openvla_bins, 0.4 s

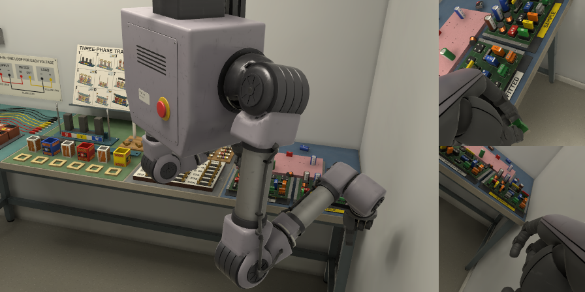R 344 242 1133, -3 90 43, 33 -40 86, 23, tips 15 20 108, 23 73 109, 5 43 74, -11 40 66, -27 38 59. L 85 118 1501, -21 98 6, -67 -10 -74, 0, tips 15 -41 124, 21 -56 125, 5 -56 124, -12 -43 55, -28 -40 51. Base. Camera 844, 3 -91 -42

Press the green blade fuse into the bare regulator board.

128 128 128 128 128 128 63 128 128 128 128 128 128 128 128 128 128 128 128 128 128 128 127 132 141 122 71 124 0 128 128 128 128 128 128 128 128 128 128 128 128 128 128 128 128 128 128
